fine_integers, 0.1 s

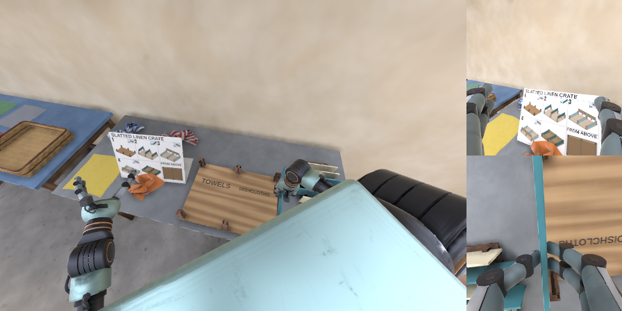R 272 -370 162, 0 0 -100, 65 76 0, 1, tips 0 -10 144, 12 8 146, -12 8 146. L 509 250 434, 99 -11 -5, -11 -98 -17, 126, tips 0 75 145, 12 -74 147, -12 -74 147. Base. Head -25 55. Camera 116 -30 903, 52 -24 -82, -42 -91 0
27150,-37027,16178,10890,29465,-63,148,0,-1029,14431,1152,824,14604,-1151,834,14612,50862,25015,43429,-22202,3074,-21413,12610,0,7514,14544,1152,-7409,14653,-1151,-7409,14653,0,0,0,-4367,9582

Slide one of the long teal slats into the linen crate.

27037,-36657,16046,10763,29516,-60,0,0,1577,12928,1151,-1306,13425,-1152,-1458,13316,50876,24967,43435,-22203,3076,-21405,12610,0,7516,14543,1152,-7410,14652,-1151,-7410,14652,-1,4,1,-4339,9582
